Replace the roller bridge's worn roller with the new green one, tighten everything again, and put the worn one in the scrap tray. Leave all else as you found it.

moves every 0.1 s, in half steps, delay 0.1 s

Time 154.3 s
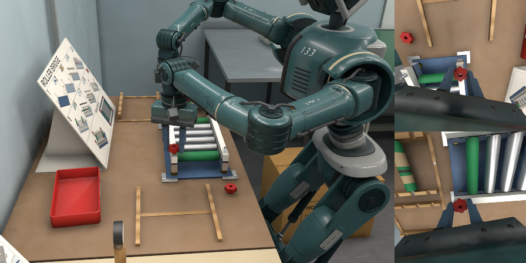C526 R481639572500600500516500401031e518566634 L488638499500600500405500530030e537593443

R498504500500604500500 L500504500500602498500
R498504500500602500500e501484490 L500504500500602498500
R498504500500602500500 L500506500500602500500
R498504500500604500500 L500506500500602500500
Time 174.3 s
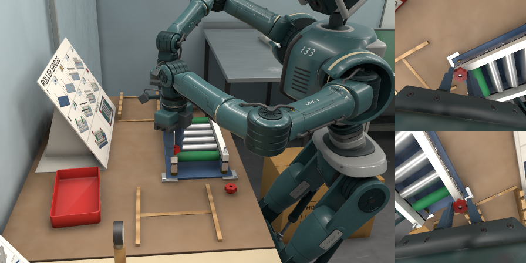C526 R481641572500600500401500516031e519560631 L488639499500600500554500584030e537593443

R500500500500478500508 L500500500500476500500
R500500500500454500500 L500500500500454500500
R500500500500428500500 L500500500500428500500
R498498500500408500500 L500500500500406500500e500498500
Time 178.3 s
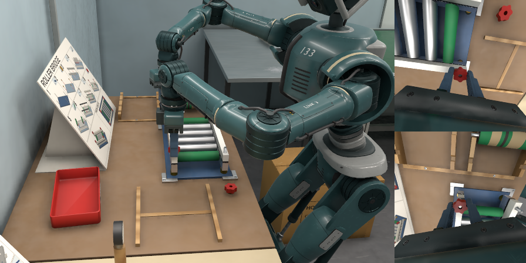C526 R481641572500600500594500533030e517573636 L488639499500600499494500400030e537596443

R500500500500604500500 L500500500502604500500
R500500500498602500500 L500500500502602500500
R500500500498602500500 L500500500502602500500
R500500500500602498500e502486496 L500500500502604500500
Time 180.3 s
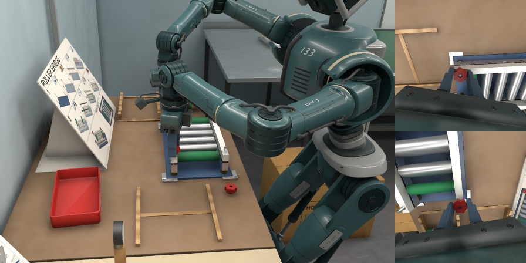C526 R481641572500600500403500477030e519562632 L488639499500600500516500599030e538594442

R500500500500502500513 L502500500500504500513
hold
L500500500
hold
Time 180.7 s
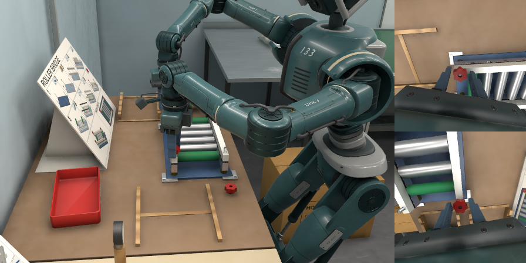C526 R481641572500600500403500477042e519562632 L488639499500600500518500598043e538594442

R500496500 L500496500500500500500
R500478500500498500500 L502476500500496500500
R502458506500490500509 L506458498500486500509
R508460529500462500500 L519462491500458500500
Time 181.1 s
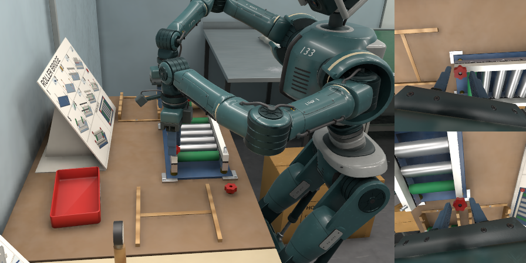C526 R481637572500600500403500476047e519561632 L488636499500600500515500599043e538593442

R514476551500432500500 L533476484500430500500
R516490561500418500500 L539490481500416500500e524490470
R519496565500414500500 L541496479500410498500
R517500565500412500500e534514558 L541500479500408498500
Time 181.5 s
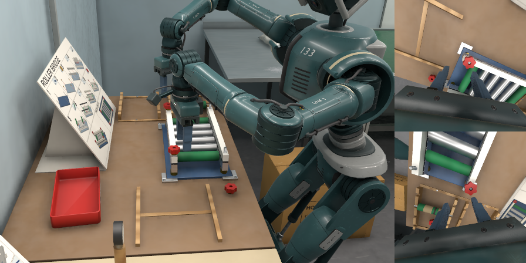C526 R484633583500600500427500432052e524561642 L496631495499600500463500593052e541590438

R517500565500412500500e536512554 L541502479500410500500
R519500565502412500500 L543502481500410500500
R519502567502410500500 L543500481500408498500
R517502565500410500500 L541500479500410498500
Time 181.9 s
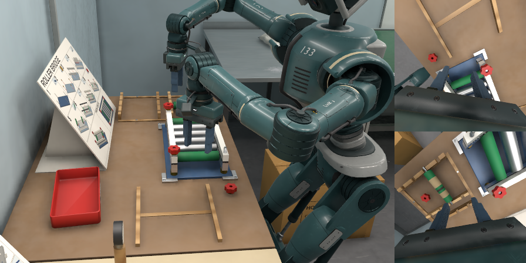C526 R488633599500600500494500400052e534567657 L506631490500600500408500540052e549590430

R517500565500412500500 L541500479500410500500
R519500565502412500500e545520541 L541500481500410500500
R519502565502412500500e547516537 L541502481500410498500
R519510565500412500500 L541510479500410498500
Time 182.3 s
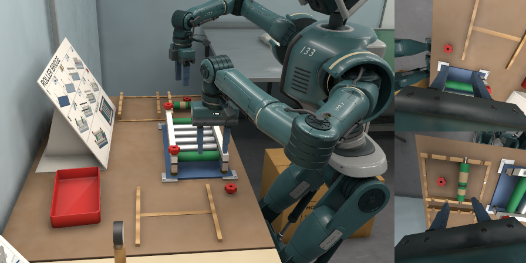C526 R492633612500600500551500414052e542571665 L514632486500600500402500481052e555590426

R517522563500414500500 L541522479500410500500
R514544551502430500500 L537542483500418500500
R511562539502446500500 L533560486500428498500e535512481
R506556526500464500500 L523554488500448498500
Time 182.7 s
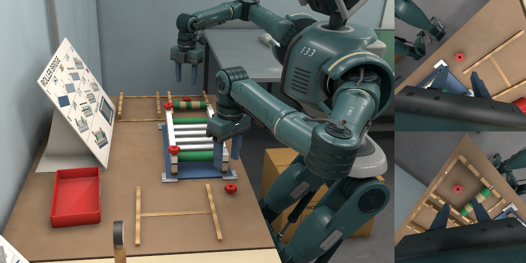C526 R495640624500600500590500456052e551577672 L523639482500600500433500426052e564592421

R503538516500478500500e511508507 L515536491500466500500
R501518508500488500500 L508520495500482500500
R500504502 L502506500
hold
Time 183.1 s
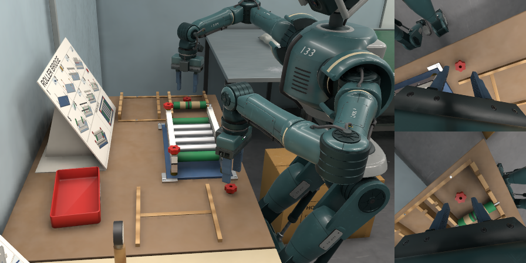C526 R496647627500600500595500470052e553580674 L525646481500600500451500413052e568593419

hold
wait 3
R500500498
hold
hold
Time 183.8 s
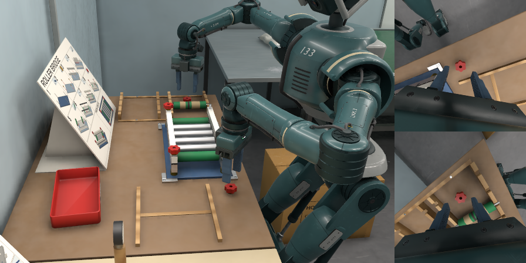C526 R496647627500600500595500470052e553580674 L525645481500600500451500413052e568593419

hold
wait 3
R500516500500500500492 L500518500500500500492
R500534500 L500536500
R502542500 L500542498
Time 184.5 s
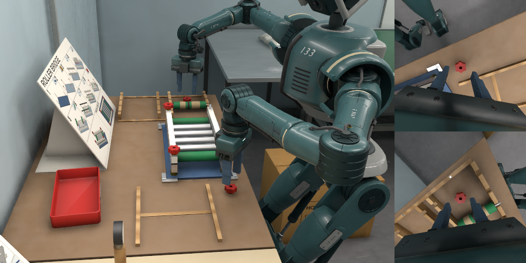C526 R496649627500600500595500470044e553580673 L525648481500600500451500413047e568594419

R502540500 L500538498
R500530500 L500530500
R500520500 L500520500
R500510500 L498510500
